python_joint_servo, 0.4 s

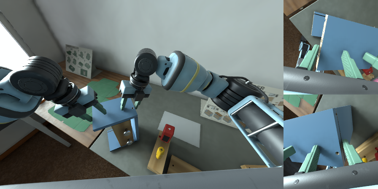R joints 102 17 -72 100 93 -88 63, 427 37 1045, -10 33 -94, 31 -89 -35, 52. L joints 93 51 -58 131 91 -94 96, 386 165 1052, 11 -27 -96, 32 -90 29, 52. Torso joints 456. Base. Head -3 45. Camera 165 -4 1375, 71 -4 -70, -5 -100 0
right.servo_j([1.775, 0.289, -1.251, 1.742, 1.615, -1.543, 1.103])
right.gripper.move(0.052)
left.servo_j([1.617, 0.884, -1.007, 2.278, 1.581, -1.649, 1.677])
left.gripper.move(0.052)
torso.move(0.456)
base.move(0.000, 0.000, 0.000)
head.move(-0.052, 0.778)

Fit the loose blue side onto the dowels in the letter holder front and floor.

right.servo_j([1.792, 0.300, -1.269, 1.744, 1.628, -1.535, 1.096])
right.gripper.move(0.069)
left.servo_j([1.632, 0.907, -1.022, 2.287, 1.593, -1.633, 1.671])
